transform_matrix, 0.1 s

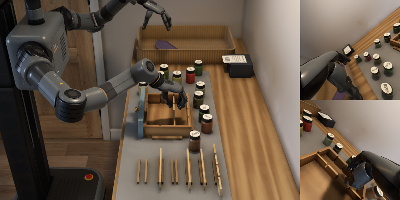R 608 -122 106, 11 2 -99, 97 21 11, 18, tips 17 30 123, 25 65 125, 6 64 124, -14 64 121. L 518 315 256, 0 0 -100, -100 0 0, 96, tips 17 13 122, 29 -106 123, 6 -107 125, -18 -107 121. Camera 599 -1515 1034, -5 84 -55, 100 5 -2
right matrix: -0.215 0.971 0.108 0.608 0.977 0.214 0.024 -0.122 0.001 0.111 -0.994 0.106; gripper: 0.018; thumb: 0.017 0.030 0.123; index: 0.025 0.065 0.125; middle: 0.006 0.064 0.124; ring: -0.014 0.064 0.121
left matrix: 0.000 -1.000 0.000 0.518 -1.000 0.000 -0.001 0.315 0.001 0.000 -1.000 0.256; gripper: 0.096; thumb: 0.017 0.013 0.122; index: 0.029 -0.106 0.123; middle: 0.006 -0.107 0.125; ring: -0.018 -0.107 0.121

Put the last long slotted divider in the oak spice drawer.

right matrix: -0.216 0.971 0.107 0.623 0.976 0.214 0.023 -0.153 0.000 0.109 -0.994 0.130; thumb: 0.017 0.029 0.123; index: 0.025 0.064 0.125
left matrix: 0.000 -1.000 0.000 0.518 -1.000 0.000 0.000 0.315 0.000 0.000 -1.000 0.256
